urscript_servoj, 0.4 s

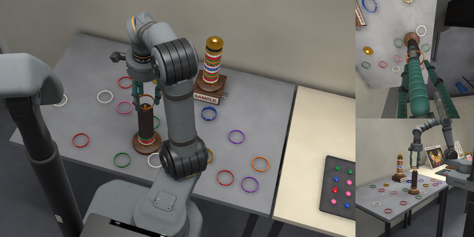R joints 5 -44 9 113 -18 68 70, 444 176 250, 0 0 -100, -76 -65 0, 58. Torso joints 783. Base. Camera -396 -156 1388, 57 15 -81, 29 -96 3
servoj([0.0816, -0.7701, 0.1518, 1.9753, -0.3208, 1.1891, 1.2244])
rq_move(139)
set_torso([0.783])
set_base([0.000, 0.000, 0.0000])

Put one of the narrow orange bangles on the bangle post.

servoj([0.0872, -0.7765, 0.1853, 2.0260, -0.2870, 1.0860, 1.2579])
rq_move(146)
set_base([0.000, 0.000, 0.0001])
